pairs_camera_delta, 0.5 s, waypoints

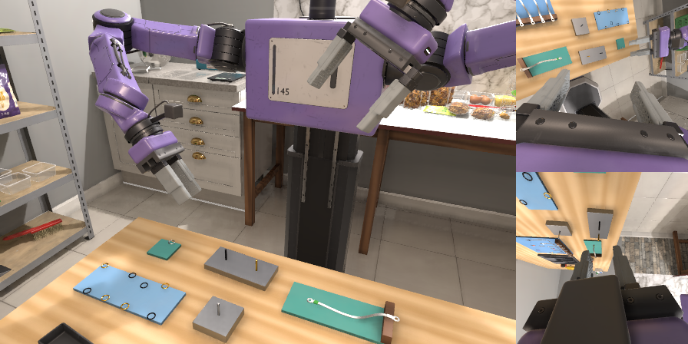R -135 40 650, 57 82 6, 26 -25 93, 34. L 117 -101 475, -56 72 41, -56 -69 46, 94. Base. Camera 453, 0 -90 -43

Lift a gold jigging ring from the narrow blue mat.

R: position x=-21 y=+104 z=-55 rotation rx=+9.8 ry=-27.6 rz=+20.3 | L: position x=-41 y=+58 z=+12 rotation rx=+33.0 ry=-1.2 rz=-14.9 | base forward=+0 left=+0 turn_left=+0.0
